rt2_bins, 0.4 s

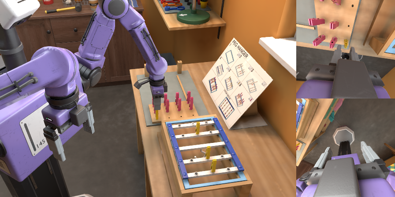R 346 -97 424, 0 0 -100, 0 -100 0, 94. L 259 470 109, 0 0 -100, 62 -79 0, 28. Base. Camera 752 -411 910, -42 68 -60, 86 51 -2

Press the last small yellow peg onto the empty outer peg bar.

0 128 128 128 128 128 128 0 128 128 117 128 128 128 178 128 128 128
